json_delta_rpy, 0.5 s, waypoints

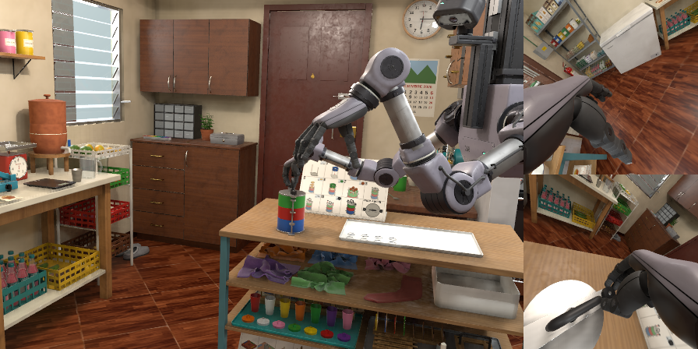R 591 -578 966, 0 0 -100, 60 -80 0, 22, tips 14 28 124, 22 64 125, 5 66 125, -12 43 56, -28 40 51. L 593 425 1214, 0 0 -100, -100 0 0, 96, tips 15 12 123, 26 -105 124, 5 -106 125, -16 -106 122, -40 -102 103. Base. Camera 742 1395 1357, -1 -98 -18, -100 1 4

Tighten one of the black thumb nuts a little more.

{"right": {"position": {"x": -1.0, "y": 0.0, "z": 0.9}, "rotation": {"roll": -0.1, "pitch": 0.3, "yaw": 55.8}, "grip": 0.30, "thumb": {"thumb_x": 0.3, "thumb_y": -4.3, "thumb_z": -0.4}, "index": {"index_x": 0.2, "index_y": 5.2, "index_z": -0.4}, "middle": {"middle_x": 0.0, "middle_y": 2.4, "middle_z": -0.9}, "ring": {"ring_x": 0.1, "ring_y": -1.0, "ring_z": 2.0}, "little": {"little_x": 0.1, "little_y": -0.5, "little_z": 1.5}}, "left": {"position": {"x": -0.3, "y": -0.3, "z": -0.3}}, "base": {"forward": 0.0, "left": 0.1, "turn_left": 0.0}}
